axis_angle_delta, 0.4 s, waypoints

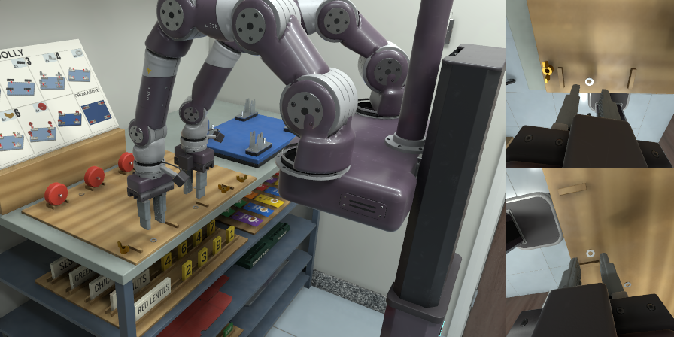R 458 8 64, 0 0 -100, 100 0 0, 32. L 444 187 66, -1 0 -100, -17 -99 0, 32. Base. Camera -206 882 634, 44 -79 -42, -86 -51 5

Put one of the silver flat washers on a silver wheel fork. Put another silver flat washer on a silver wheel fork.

right position: -0.1 0.1 -4.5; rotation: 0.46 -0.89 0.02 0.4
left position: 0.0 0.0 -4.7; rotation: 0.10 -0.98 0.15 0.4
base: 0.0 0.0 0.0
